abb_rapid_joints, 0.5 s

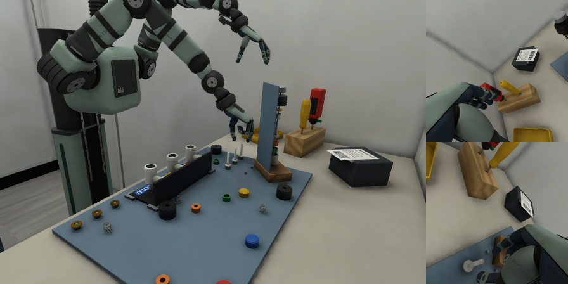R joints 136 -11 20 97 16 -2 10, 575 -49 84, -1 0 -100, 100 7 -1, 18, tips 12 18 104, 13 61 105, 5 36 62, -8 33 55. L joints 159 4 27 87 30 -34 -6, 570 115 319, 0 0 -100, -100 0 0, 81, tips 13 10 103, 18 -89 104, 3 -89 105, -11 -90 102. Torso joints 650. Base. Camera 691 -817 352, -25 91 -34, 96 27 2
T_ROB_R: MoveAbsJ [136.3,-10.7,20.1,97.0,15.6,-2.1,9.9], vmax, fine, tool0;
T_ROB_R: g_MoveTo 18.2;
T_ROB_R: Set_thumb [12.3,17.9,104.4];
T_ROB_R: Set_index [12.5,61.2,104.9];
T_ROB_R: Set_middle [4.8,36.3,62.1];
T_ROB_R: Set_ring [-8.2,33.3,55.2];
T_ROB_L: MoveAbsJ [158.6,3.9,26.9,87.1,30.2,-34.0,-6.2], vmax, fine, tool0;
T_ROB_L: g_MoveTo 80.6;
T_ROB_L: Set_thumb [12.6,10.3,103.3];
T_ROB_L: Set_index [17.8,-89.0,104.3];
T_ROB_L: Set_middle [3.3,-89.5,105.3];
T_ROB_L: Set_ring [-10.6,-90.1,102.1];
Set_torso [650.2];
Set_base [0.0,0.0,0.0];

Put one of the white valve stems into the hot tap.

T_ROB_R: MoveAbsJ [132.3,-11.8,19.3,95.5,15.7,0.4,10.3], vmax, fine, tool0;
T_ROB_R: g_MoveTo 9.9;
T_ROB_R: Set_thumb [12.4,24.7,104.4];
T_ROB_R: Set_index [12.6,56.0,104.9];
T_ROB_R: Set_middle [5.2,36.5,61.6];
T_ROB_R: Set_ring [-8.2,33.4,54.7];
